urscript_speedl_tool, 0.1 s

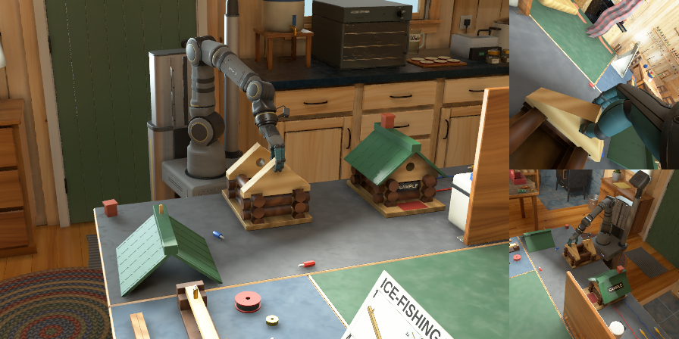R 64 599 1611, 0 100 0, 30 0 -95, 28, tips 13 19 105, 17 59 106, 4 60 105. Base. Camera 1573, 0 35 94, 100 0 0

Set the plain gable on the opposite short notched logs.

speedl(in_tool([0.001, 0.000, 0.006, 0.00, 0.00, 0.00]), a=5)
rq_move(214)
set_thumb([0.000, 0.000, 0.000])
set_index([0.000, 0.000, 0.000])
set_middle([0.000, 0.000, 0.000])
set_base([0.000, 0.000, 0.00])
